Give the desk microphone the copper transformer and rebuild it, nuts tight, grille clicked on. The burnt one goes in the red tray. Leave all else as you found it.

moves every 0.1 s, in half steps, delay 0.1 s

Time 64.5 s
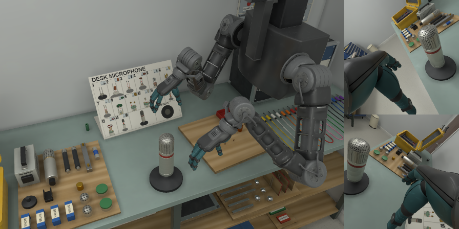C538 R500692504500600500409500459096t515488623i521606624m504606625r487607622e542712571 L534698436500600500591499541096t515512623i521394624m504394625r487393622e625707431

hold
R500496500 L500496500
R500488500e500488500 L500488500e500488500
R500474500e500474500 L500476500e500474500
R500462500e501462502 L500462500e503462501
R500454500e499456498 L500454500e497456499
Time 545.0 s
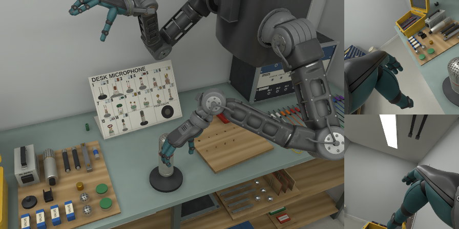C538 R439595478443557440441422481096t515488623i521606624m504606625r487607622e488656571 L509682423502600499591499541075t515498625i521409626m503408625r488408622e617654411

hold
hold
hold
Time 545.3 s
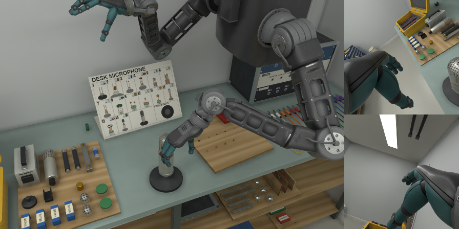C538 R439595478443557440441422481096t515488623i521606624m504606625r487607622e488656571 L509682423502600499591499541075t515498625i521409626m503408625r488408622e617654411

done
